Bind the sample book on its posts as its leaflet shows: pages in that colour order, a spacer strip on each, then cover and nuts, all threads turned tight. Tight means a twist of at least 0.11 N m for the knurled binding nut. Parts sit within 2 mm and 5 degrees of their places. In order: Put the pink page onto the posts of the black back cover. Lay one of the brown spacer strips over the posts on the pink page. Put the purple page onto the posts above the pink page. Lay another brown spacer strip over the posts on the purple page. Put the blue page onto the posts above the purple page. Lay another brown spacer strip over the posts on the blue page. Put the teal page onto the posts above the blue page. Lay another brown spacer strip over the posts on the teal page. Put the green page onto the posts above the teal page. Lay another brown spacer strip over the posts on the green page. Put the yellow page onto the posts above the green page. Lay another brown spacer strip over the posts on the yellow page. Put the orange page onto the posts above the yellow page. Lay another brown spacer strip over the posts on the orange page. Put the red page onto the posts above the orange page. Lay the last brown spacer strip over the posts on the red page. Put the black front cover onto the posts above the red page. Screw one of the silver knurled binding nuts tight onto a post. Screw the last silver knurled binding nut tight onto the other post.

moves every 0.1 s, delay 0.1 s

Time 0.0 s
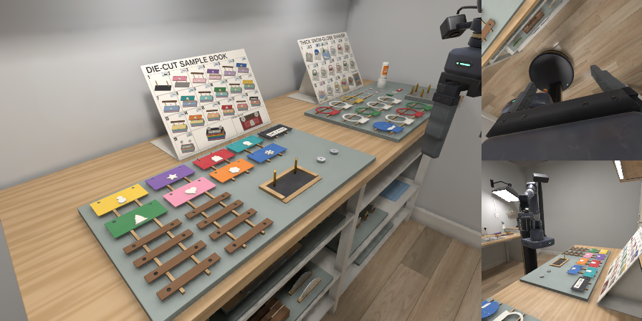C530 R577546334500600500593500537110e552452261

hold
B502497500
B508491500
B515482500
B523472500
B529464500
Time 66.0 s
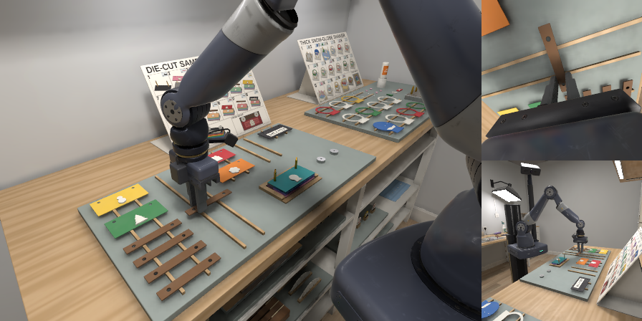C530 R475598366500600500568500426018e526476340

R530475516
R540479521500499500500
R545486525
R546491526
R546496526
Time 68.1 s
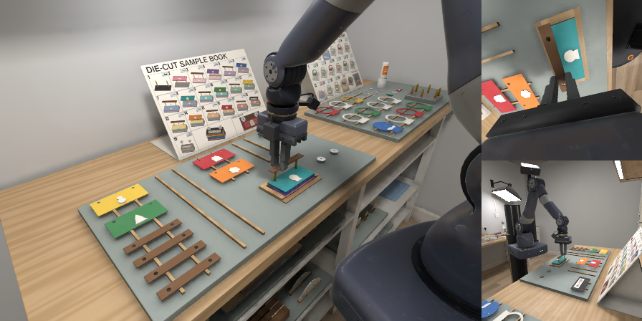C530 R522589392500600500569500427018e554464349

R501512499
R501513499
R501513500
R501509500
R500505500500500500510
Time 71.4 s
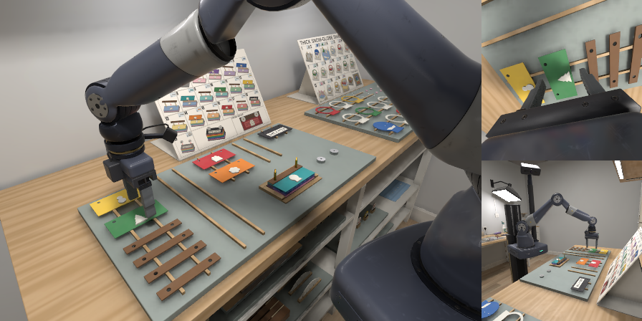C530 R446594363501600500568500427071e512490337

R494500497
hold
R500500499
hold
R501499500
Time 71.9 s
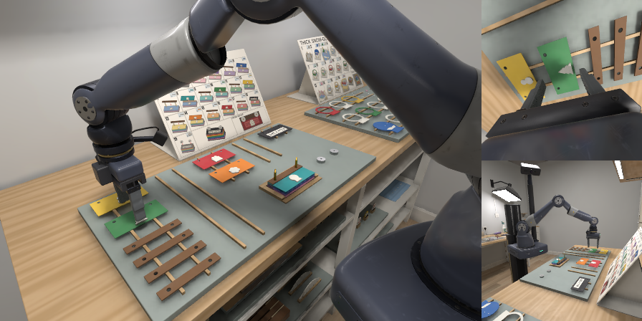C530 R441594361500600500568500426071e510492336

hold
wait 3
R503505501
R505510503
R504513503
R502512501
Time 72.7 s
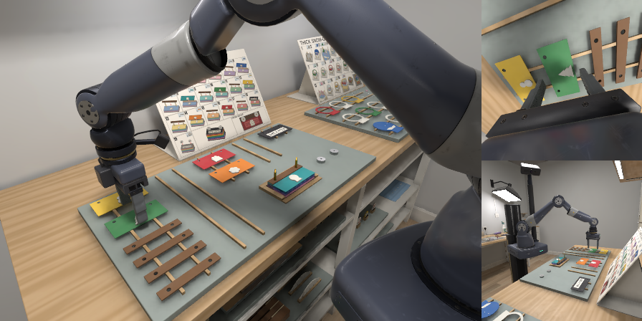C530 R442597361500600500568500426071e510493337

R501508499500499500500
R501504499
hold
R501500500
R501499500500500500483
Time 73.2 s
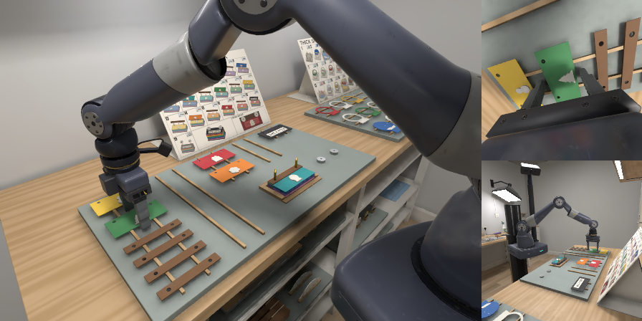C530 R442601362500600500568500427071e509495338

hold
hold
hold
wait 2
R501492500
R503484501
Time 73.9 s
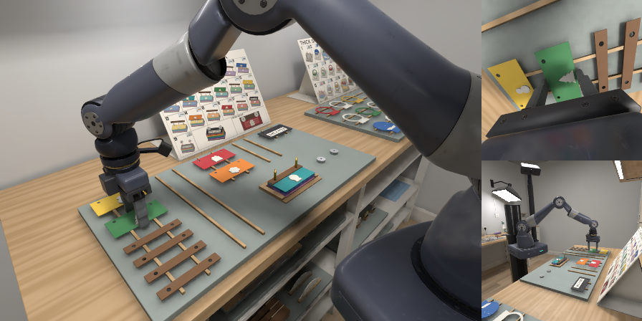C530 R442601362500600500568500427057e509495338

R511476504
R522473507
R535474513
R546479517
R551486519
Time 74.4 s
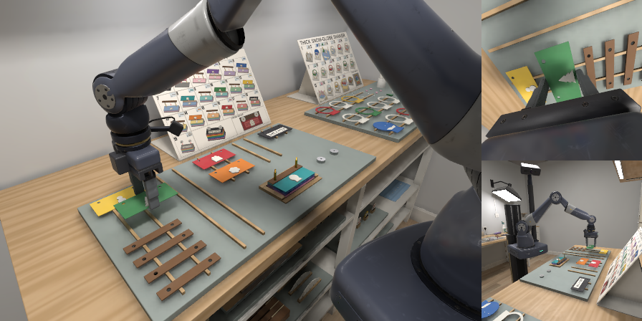C530 R451589365500600500568500427057e517484338

R553492519
R554497519
R553499520
R553499520
R553499520
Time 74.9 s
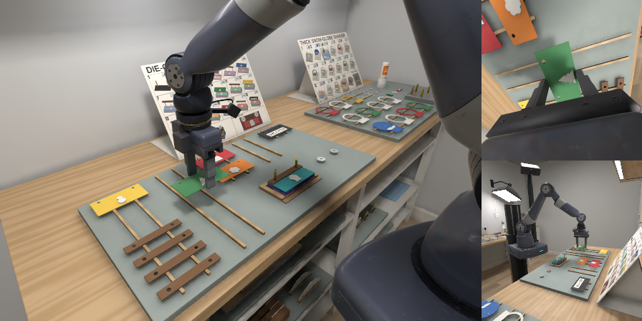C530 R480586375500600500568500427057e534471341

R554499520
R554499520
R554499520
R552500519
R547501517
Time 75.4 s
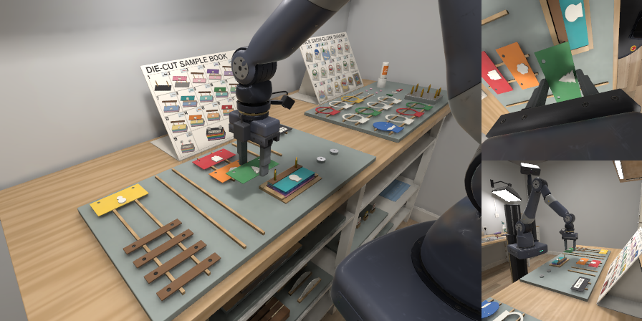C530 R509585386500600500568500427057e549464345

R542503515
R532503512
R522502508
R514502505
R508501503
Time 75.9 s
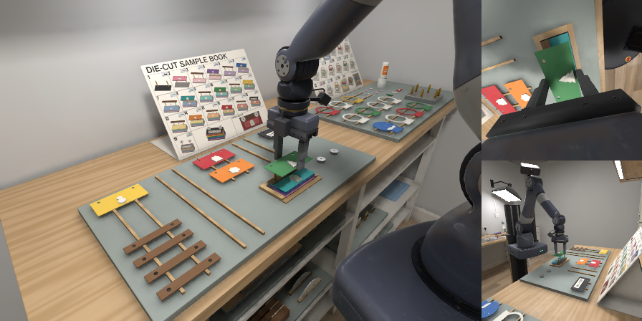C530 R529587393500600500568500427057e558462348

hold
hold
hold
hold
R501502500
R501504500
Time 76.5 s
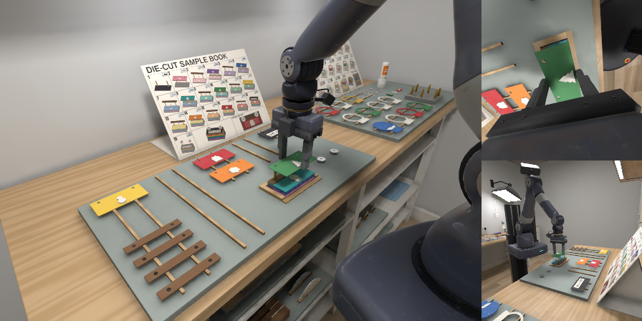C530 R531587393500600500568500427057e559462348

R501506500
R501507499
R501509499
R500511500
R500511500
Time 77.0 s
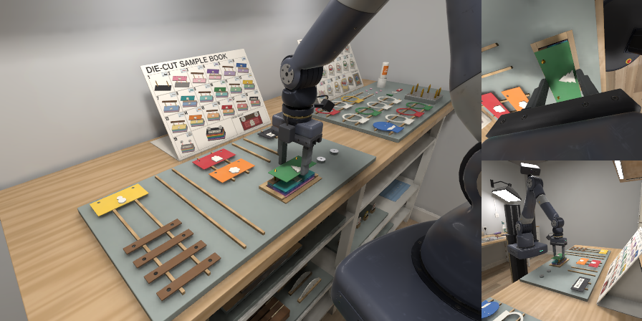C530 R531592393500600500568500427057e558464351

R501511500
R501509499
R501505499500500500510
hold
hold
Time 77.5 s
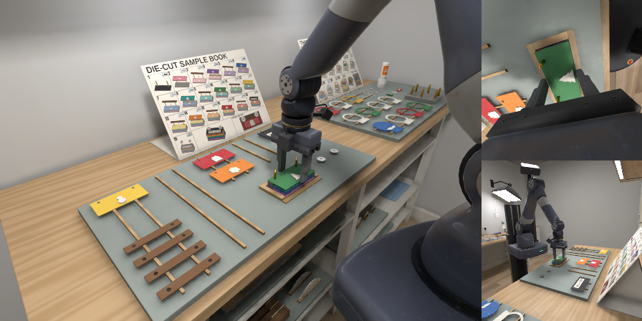C530 R531596393500600500568500427059e555466354

hold
hold
R500500500
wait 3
R501494500
R501487500
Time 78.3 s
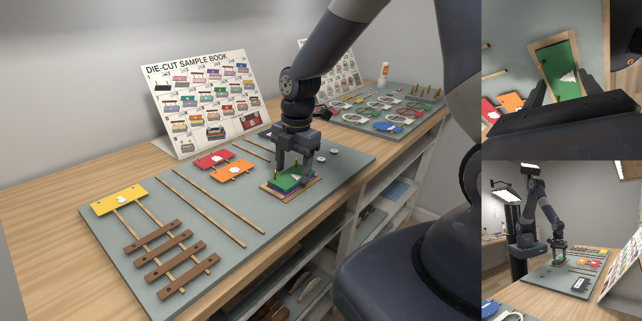C530 R531596393500600500568500427067e555467354

R501480499
R499477497500500500462
R490481489
R480489479
R472494469
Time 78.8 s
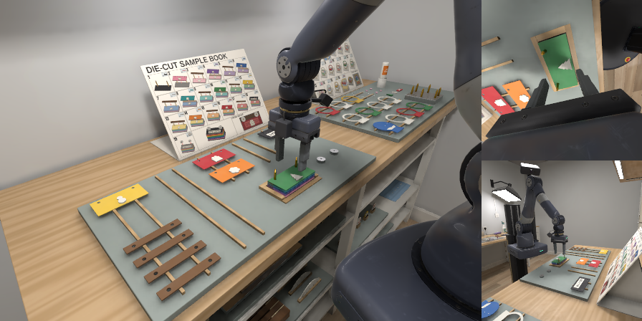C530 R527586390500600500568500427053e558462347

R467497464
R464500462
R463503461
R463504461
R464505462
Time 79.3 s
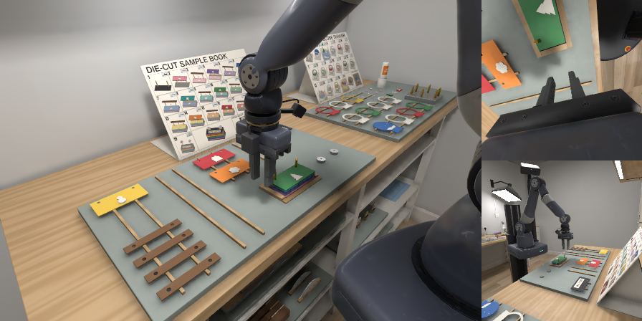C530 R508586371501600500568500427029e550461338

R465506463
R464507462
R464506462
R464506462
R464506462
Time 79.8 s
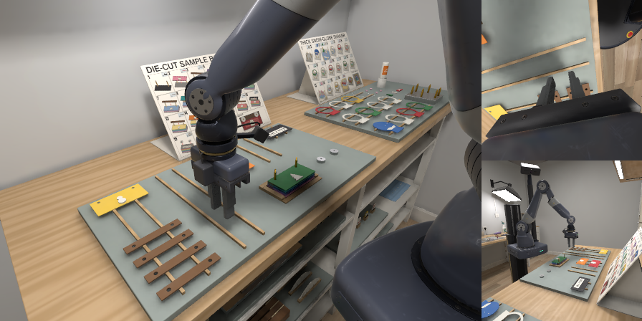C530 R490590352501600501568500427029e538465330

R465506463
R469506466499500501500
R473505471
R479503477
R485502484
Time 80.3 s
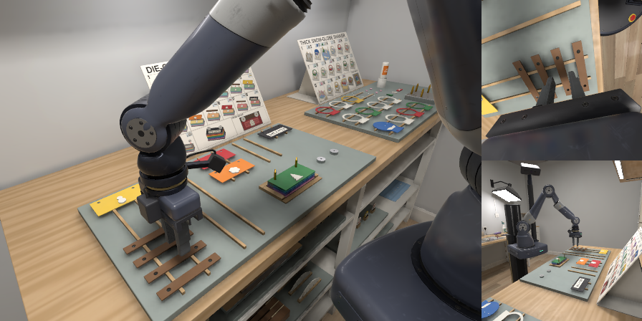C530 R471593334500600500568500427029e526471322

R492501491
R496500495
hold
R500499499
hold
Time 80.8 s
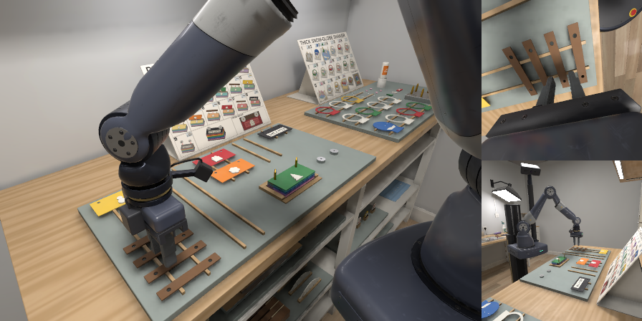C530 R466594328500600500568500427029e523473320

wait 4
R501500501
hold
hold
hold
R499505498500501500500
R497511496
R497513497
R499512499
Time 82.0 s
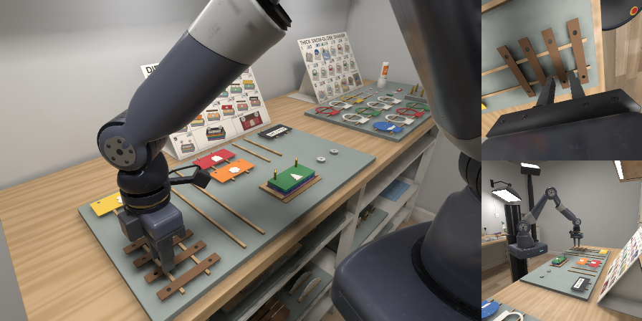C530 R465597328500600500568500426029e521475320

R501509500
R501504500
R501501500
hold
R501500500500500500484
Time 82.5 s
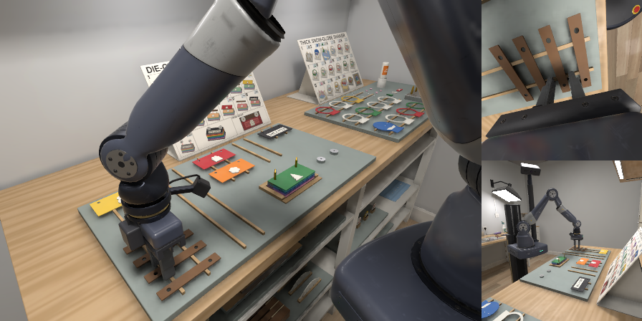C530 R465601328500600500568500426029e519477320

hold
hold
hold
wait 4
R501493501
R502485502
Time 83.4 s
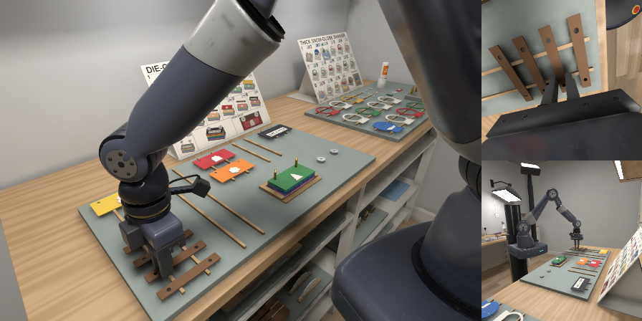C530 R465601327500600500568500426017e519477320

R507478508
R514475515
R522475525
R529479533
R533485537
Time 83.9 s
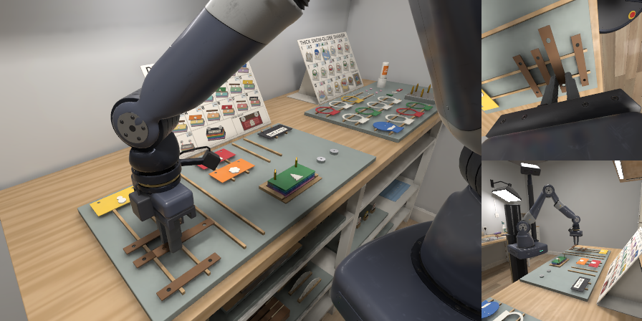C530 R469591332500600500568500426017e528470322

R534491538
R534496539
R535499540
R535500540
R534500539
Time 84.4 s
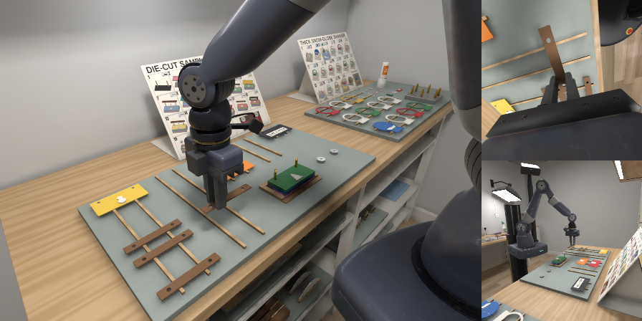C530 R489585355500600499567499426017e540464331

R534500539
R535499540
R535499540
R534500539
R531501535
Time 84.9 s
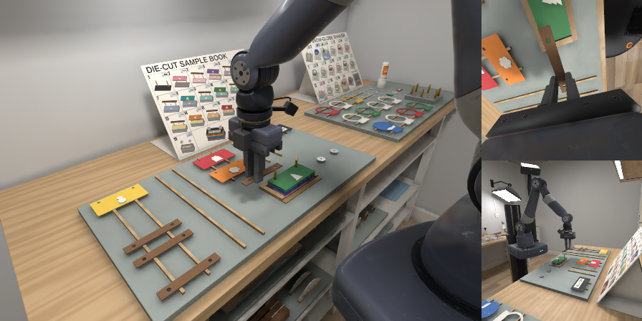C530 R508585376500600499567500426017e549462340

R528502531
R521503523501499500500
R514503516
R509502510
R505501506
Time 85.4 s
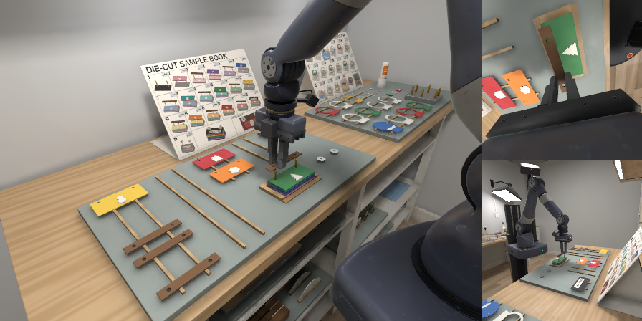C530 R521587391500600500568500427017e555463347

hold
hold
R501499499
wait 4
R500500499
hold
